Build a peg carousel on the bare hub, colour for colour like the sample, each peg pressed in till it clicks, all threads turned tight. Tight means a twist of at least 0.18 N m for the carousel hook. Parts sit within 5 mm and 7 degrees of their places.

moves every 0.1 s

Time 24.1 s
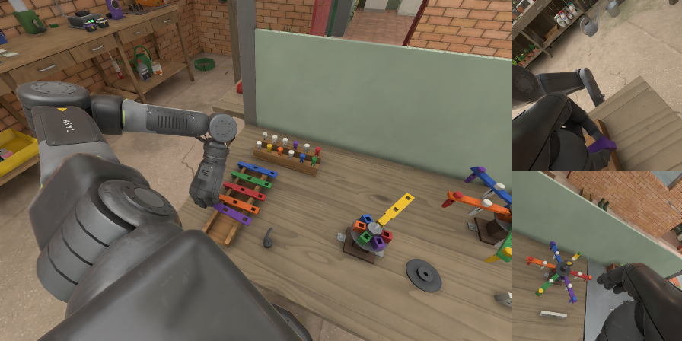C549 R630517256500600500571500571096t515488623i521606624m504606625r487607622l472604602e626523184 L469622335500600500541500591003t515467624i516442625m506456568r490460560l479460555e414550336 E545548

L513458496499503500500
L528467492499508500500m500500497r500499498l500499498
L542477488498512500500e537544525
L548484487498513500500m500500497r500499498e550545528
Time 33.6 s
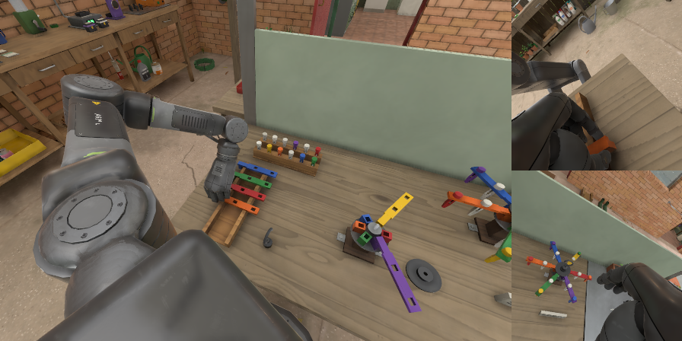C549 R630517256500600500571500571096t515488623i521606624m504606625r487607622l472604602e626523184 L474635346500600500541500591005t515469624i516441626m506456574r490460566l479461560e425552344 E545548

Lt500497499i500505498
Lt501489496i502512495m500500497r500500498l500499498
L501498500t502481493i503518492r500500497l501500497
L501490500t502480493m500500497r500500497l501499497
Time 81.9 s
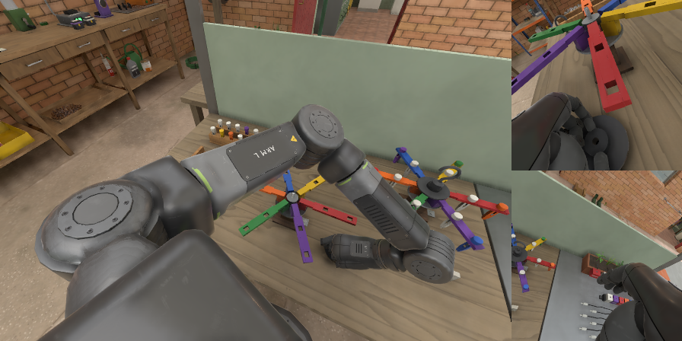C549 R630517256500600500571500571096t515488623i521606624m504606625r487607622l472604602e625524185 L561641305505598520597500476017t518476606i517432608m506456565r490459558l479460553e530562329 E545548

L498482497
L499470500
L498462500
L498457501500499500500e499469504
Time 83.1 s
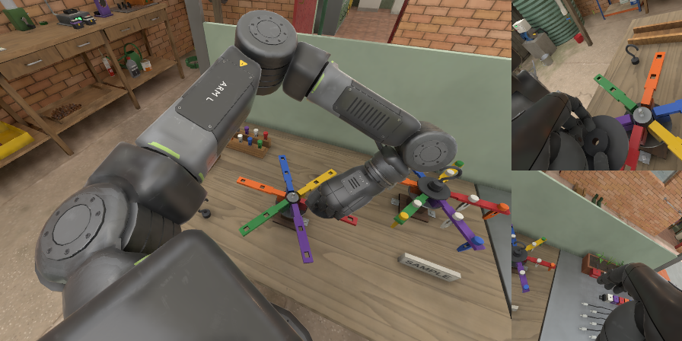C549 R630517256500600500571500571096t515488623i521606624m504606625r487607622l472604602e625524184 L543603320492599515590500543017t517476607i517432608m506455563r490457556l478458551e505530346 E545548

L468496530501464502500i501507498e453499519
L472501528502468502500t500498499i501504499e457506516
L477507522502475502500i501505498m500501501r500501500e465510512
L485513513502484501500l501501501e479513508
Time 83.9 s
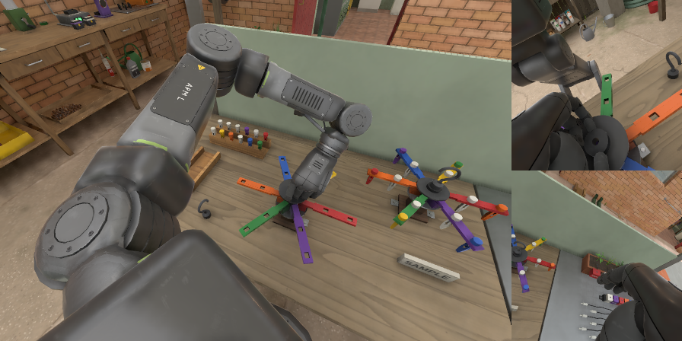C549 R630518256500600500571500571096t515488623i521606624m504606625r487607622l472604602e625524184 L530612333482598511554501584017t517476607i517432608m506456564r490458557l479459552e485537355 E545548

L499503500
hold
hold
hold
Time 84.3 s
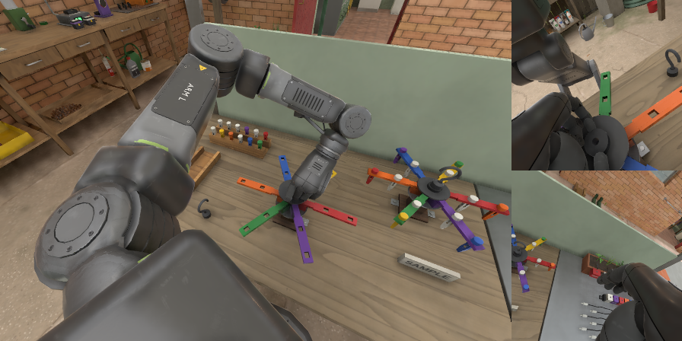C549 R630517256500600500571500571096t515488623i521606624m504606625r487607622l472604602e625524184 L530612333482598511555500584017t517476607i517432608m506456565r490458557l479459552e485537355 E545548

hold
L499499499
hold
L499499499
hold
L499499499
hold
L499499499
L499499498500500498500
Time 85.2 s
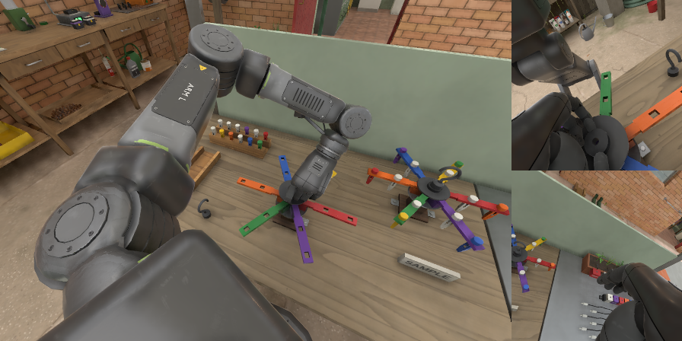C549 R630517256500600500571500571096t515488623i521606624m504606625r487607622l472604602e625524184 L530612333483598511555500584017t517476607i517432608m506456565r490458557l479459552e485537354 E545548

L499502498
L499506499500500498500
L499511500
L499514500
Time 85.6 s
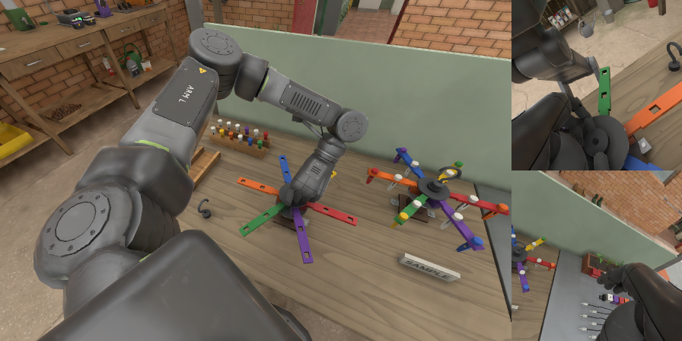C549 R630517256500600500571500571096t515488623i521606624m504606625r487607622l472604602e625524184 L530616333485598511555499584017t517476607i517432608m506456565r490458557l479459552e485539355 E545548

L499512500
hold
hold
L499500499500500500500t500497498
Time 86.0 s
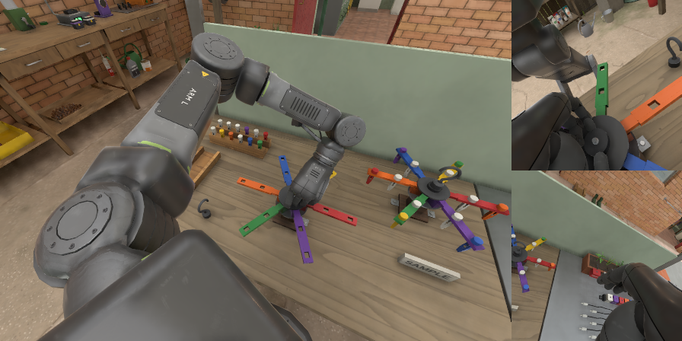C549 R630517256500600500571500571096t515488623i521606624m504606625r487607622l472604602e625524184 L530618333485598511555499584017t517476607i517432608m506456565r490458557l479459552e485540355 E545548

Li500504499
Lt500499500i500502500
L498499500t500500501i500501500
L498498500t500501500i500499500
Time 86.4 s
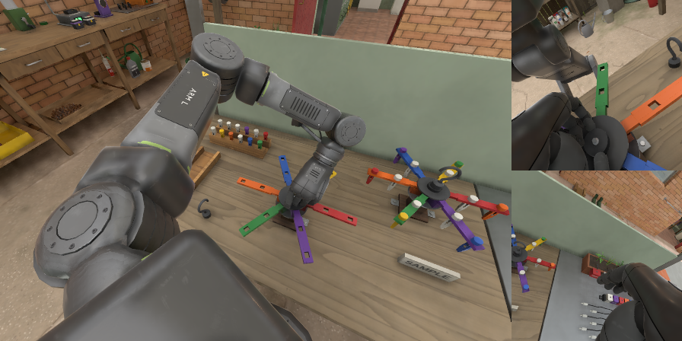C549 R630518256500600500571500571096t515488623i521606624m504606625r487607622l472604602e625524184 L530618333485598511555499584018t517476607i517431608m506456565r490458557l479459552e485540355 E545548

Lt500502500i500498500
L499495500t500503500i500498500
L499488499t499503500i500498500
Re500501500 L499478499t499504500i499496500m500501504r500501502l500501502e497487499
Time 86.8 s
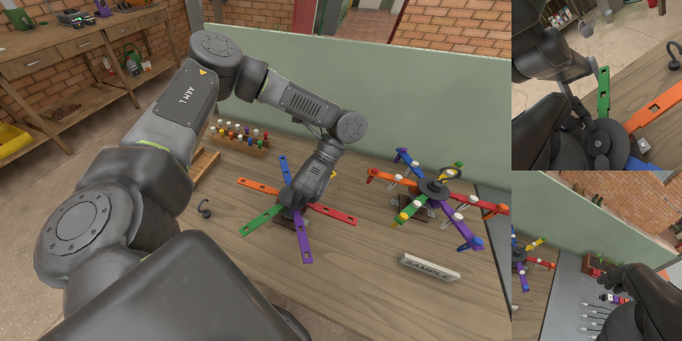C549 R630517256500600500571500571096t515488623i521606624m504606625r487607622l472604602e625524184 L530615332485598511555499584023t517480607i517428608m506456565r490458557l479459552e484539355 E545548

L499469499t499502500m500500506r500501504l500501504e496482498
L499462500m500500506l500501503e493482498
L499460500i500499499m500500505e494481497
L499460500r500500502l500500502
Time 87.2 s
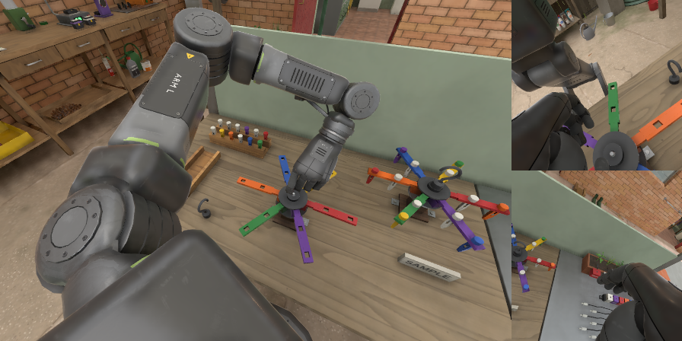C549 R630517256500600500571500571096t515488623i521606624m504606625r487607622l472604602e625524184 L530598333485598511555499584025t516481607i516425608m506456572r490459561l478460556e482531354 E545548

L499461500m500500502
L499466500r500500502
L499475499m500500501r500500502l500500502
L499484499r500500502e500490497
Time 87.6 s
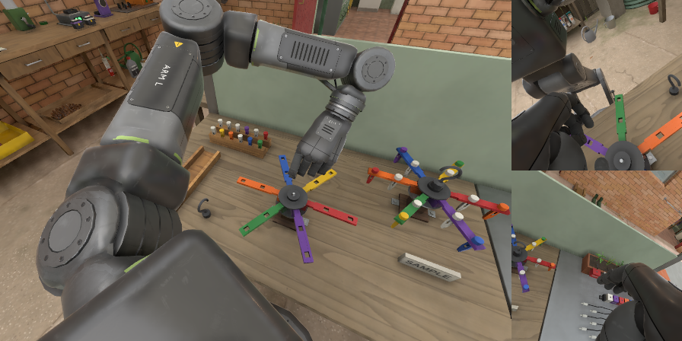C549 R630517256500600500571500571096t515488623i521606624m504606625r487607622l472604602e625524184 L530586332485598511555499584026t516481607i516425607m506456574r490459564l478460558e480526353 E545548

L499493500r500500502l501500501e501494498
Ll501500501
Lr500501501
Ll500501501
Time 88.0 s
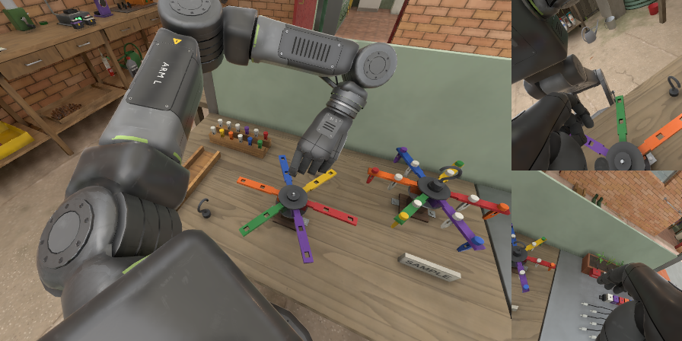C549 R630517256500600500571500571096t515488623i521606624m504606625r487607622l472604602e625524184 L530585333485598511555499584026t516481607i516425607m506456574r490460566l479460559e480524352 E545548

B500502504
B499506516
B498513533
B498520549
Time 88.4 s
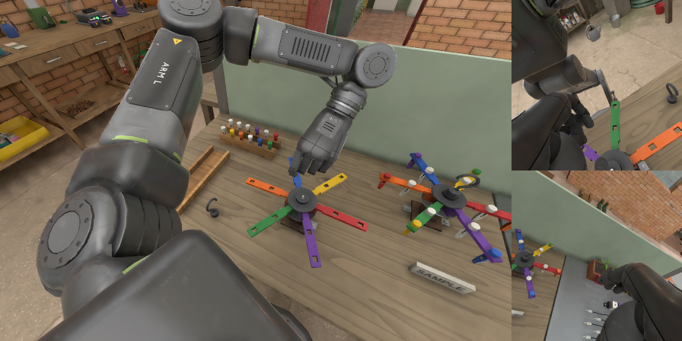C549 R629517256500600500571500571096t515488623i521606624m504606625r487607622l472604602e624524183 L529585333484598511555499584026t516481607i516425607m506456574r490460566l478461560e481524353 E545548

B497525560
B496527566
B496527567
B497525562
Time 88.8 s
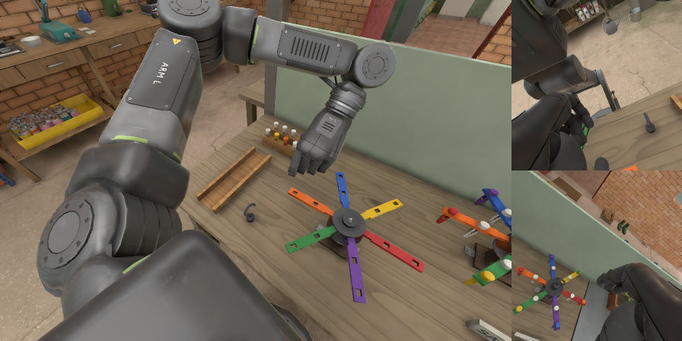C549 R630517256500600500571500571096t515488623i521606624m504606625r487607622l472604602e625523180 L530585332485598511555499584026t516481607i516425607m506456574r490460566l478461560e484524351 E545548

B497521552
B498515538
B499509522
hold
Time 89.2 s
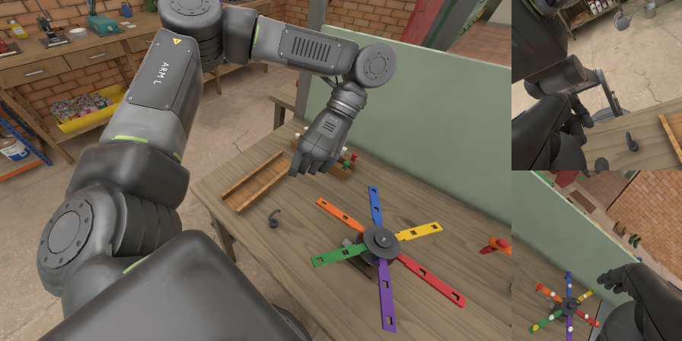C549 R630517256500600500571500571096t515488623i521606624m504606625r487607622l472604602e626524183 L530585332485598511555499584026t516481607i516425607m506456574r490460566l478461560e481524352 E545548

hold
hold
hold
hold
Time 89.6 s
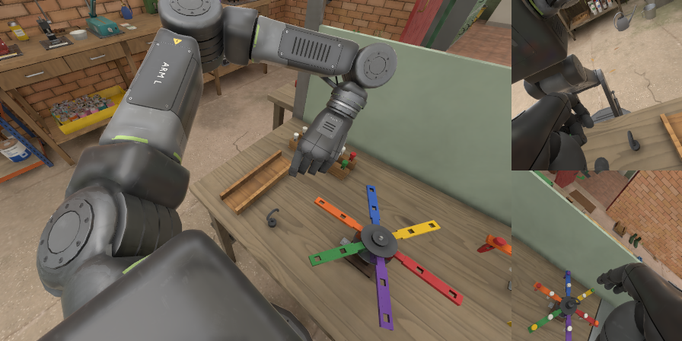C549 R630517256500600500571500571096t515488623i521606624m504606625r487607622l472604602e625524185 L530585333485598511555499584026t516481607i516425607m506456574r490460566l478461560e479524353 E545548

hold
Li500499502
Lt501504507i500494510m500500510r500500503
Lt501513515i501483517m499489532r499501521l502504510
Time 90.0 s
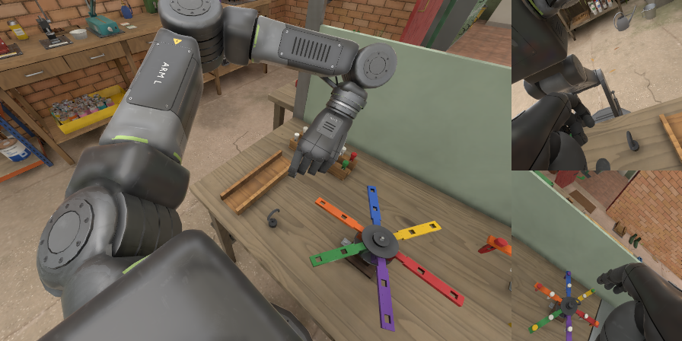C549 R630517256500600500571500571096t515488623i521606624m504606625r487607622l472604602e625524184 L530585333485598511555499584030t517484612i516420615m506457581r490461568l479462560e480524352 E545548

Lt500524516i502478514m498460547r497479548l500493535
Lt500525508i505479505m498447538r497441550l495461547
Lt499516501i502489500m499455516r498440530l491434529
Lt498508498i503495499m500476501l493450508
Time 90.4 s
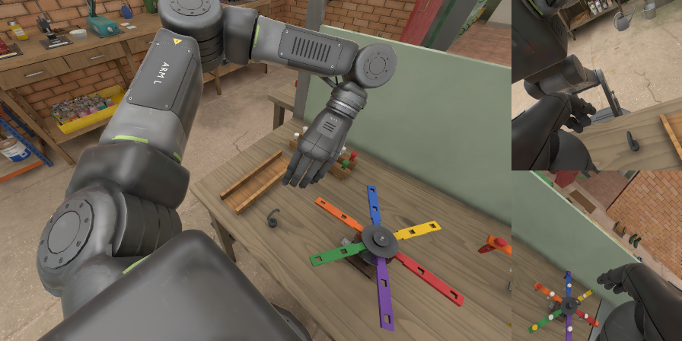C549 R630517256500600500571500571096t515488623i521606624m504606625r487607622l472604602e625524184 L530585333485598511555499584096t516510624i520395624m504403626r487405623l472412609e480524352 E545548

Lm500487499r501484498l499475494
Lr500491499l500490495
hold
hold
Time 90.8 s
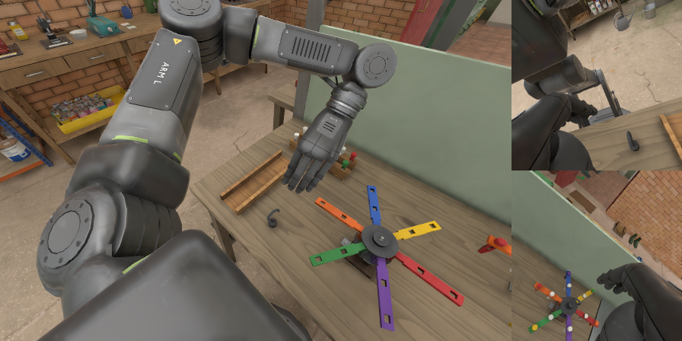C549 R630517256500600500571500571096t515488623i521606624m504606625r487607622l472604602e625524184 L530585333485598511555499584096t515513623i521398625m504394625r487393622l472396602e480524352 E545548

hold
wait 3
L496504498500493498500t500492502i500501500m500502500r500502500l500501501
L493510497501485496500t500486502i500506500m500508500r500508500l501505503
L488518496501475495500t500484501i500509500m500512500r500511500l501508504
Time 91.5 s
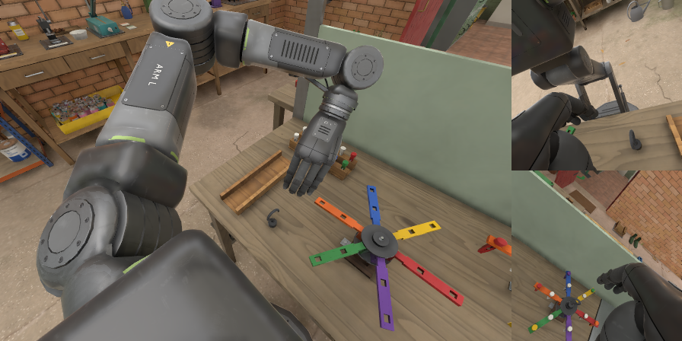C549 R630517256500600500571500571096t515488623i521606624m504606625r487607622l472604602e625524184 L528588332487599510541497591086t515502625i521403626m504399625r487399622l472399604e475526353 E545548

L484524494501467493500t500488500i500508499m500512500r500511500l501509504e454512504
L482528493501462492500t500490500i500509499m500512500r500511500l500509504e445514501
L482528493500461492500t500488500i500510500m500512500r500511500l500507503e442518497
L483530493499460493500t500486500i500512500m500512500r500511500l500510502e441524493
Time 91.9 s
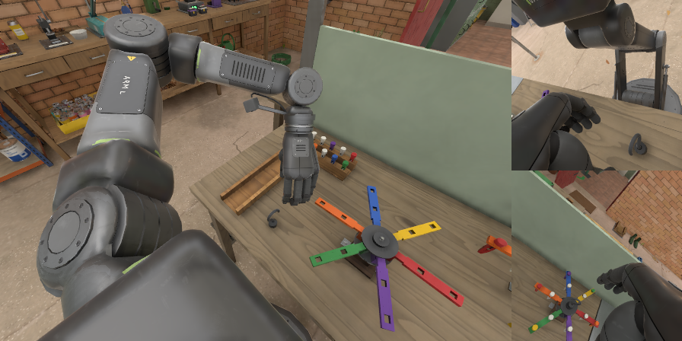C549 R630517256500600500571500571096t515488623i521606624m504606625r487607622l472604602e625524184 L522601329493600505485494599057t515487625i521416626m504415625r487414622l472410609e454532354 E545548

L484530493499461493500t500495500i500512500m500512500r500512500l500513501e442528488
L485531493498464494500t500498500i500505500m500505500r500511500l500510500e448531485
L487530494498470495500t500498500i500505500m500505500r500505500l500502499
L492527496499481497500m500504500r500503500l500503500
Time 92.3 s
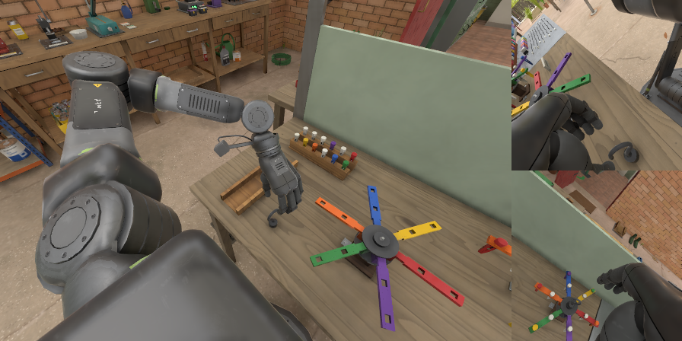C549 R630517256500600500571500571096t515488623i521606624m504606625r487607622l472604602e626524184 L516614326500600501440499580042t515482625i521425626m504424625r487425622l472421609e432544348 E545548

L497521498499492499500t500501500i500501500m500501500
L500511500t501495499i500503499m500501499l500503500e499506499
L501503500500500500500t500498500i500501500m500501500l500501500e499504499
Lt500497500i500502500
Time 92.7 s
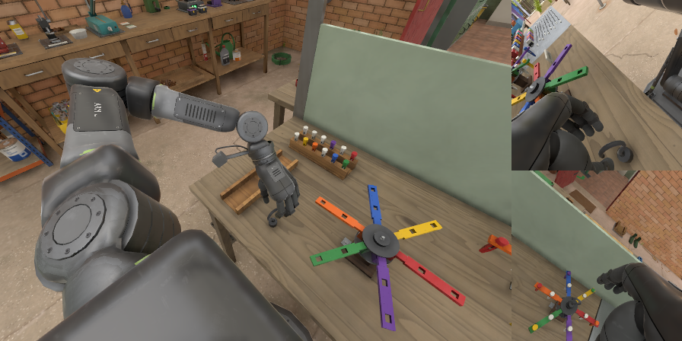C549 R630517256500600500571500571096t515488623i521606624m504606625r487607622l472604602e625523184 L516618326500600500437500578037t515479624i521428625m504426625r487426622l472424609e430546347 E545548

Lt500501500i500499500
L499501500i500499500
L500507500
L501513500
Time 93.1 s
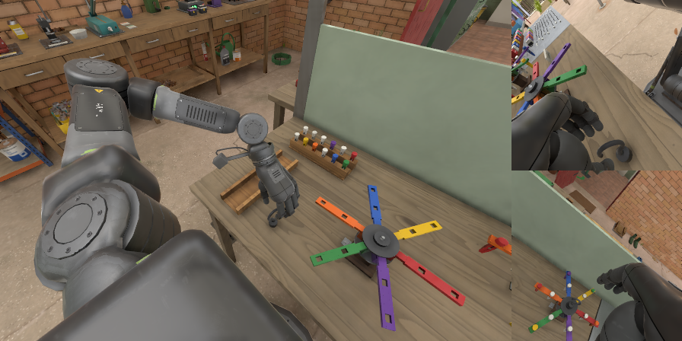C549 R630516256500600500571500571096t515488623i521606624m504606625r487607622l472604602e625523185 L516620326500600500437500578038t515480624i521427625m504427625r487426622l472424610e431546347 E545548

L501518499
L501521499
L501523499
L500523499
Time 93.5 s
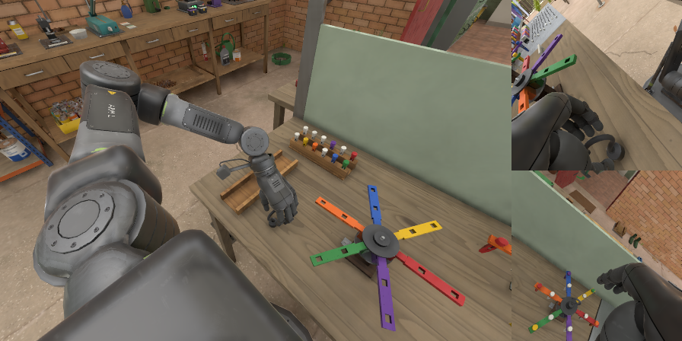C549 R630517256500600500571500571096t515488623i521606624m504606625r487607622l472604602e625523184 L516630326500600500437500578038t515480624i521427625m504427625r487426622l472424610e434548349 E545548

L500522499
L500521500
L501517500e504508502
L500513499t500498500i500503500m500503500r500503500l500501500
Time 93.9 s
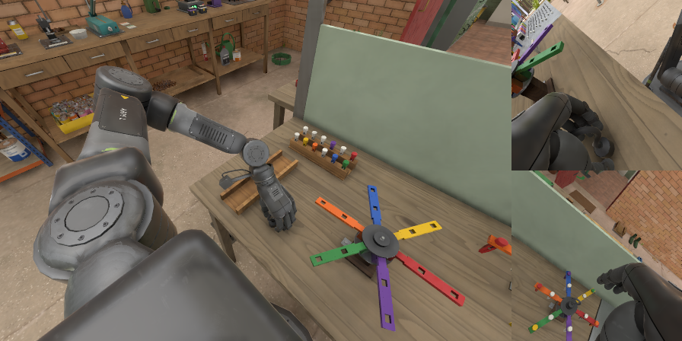C549 R630517256500600500571500571096t515488623i521606624m504606625r487607622l472604602e625524184 L516639326500600500437500578038t515480624i521427625m504427625r487426622l472424610e437552350 E545548

L500508500t500496500i500505500m500505500r500506500l500504500
L500504500500499500500t500496500i500505500m500505500r500506500
Lt500496500i500505500m500505500r500506500l500504500
Lt500496500i500505500m500505500r500506500l500504500
